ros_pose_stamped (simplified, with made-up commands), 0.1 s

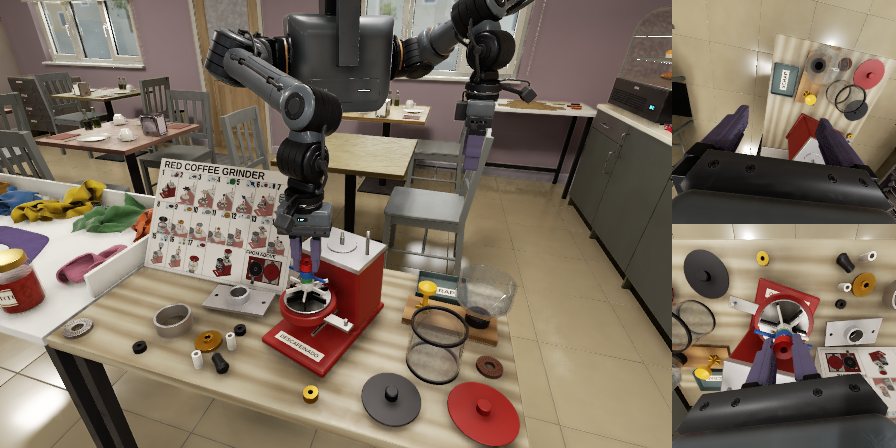R 637 -210 952, 0 0 -100, -33 -94 0, 25. L 540 169 1112, 0 0 -100, 87 -50 0, 94. Base. Camera 1210 -287 1344, -86 20 -47, 22 97 1
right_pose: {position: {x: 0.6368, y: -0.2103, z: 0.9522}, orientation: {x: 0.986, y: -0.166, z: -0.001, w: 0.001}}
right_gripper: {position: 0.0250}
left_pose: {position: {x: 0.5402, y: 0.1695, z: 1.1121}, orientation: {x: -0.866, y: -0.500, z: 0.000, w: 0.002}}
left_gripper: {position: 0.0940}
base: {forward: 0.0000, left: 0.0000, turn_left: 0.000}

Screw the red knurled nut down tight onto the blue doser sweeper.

right_pose: {position: {x: 0.6369, y: -0.2105, z: 0.9525}, orientation: {x: 0.925, y: -0.380, z: -0.001, w: 0.000}}
right_gripper: {position: 0.0171}
left_pose: {position: {x: 0.5401, y: 0.1694, z: 1.1126}, orientation: {x: -0.866, y: -0.500, z: 0.001, w: 0.002}}
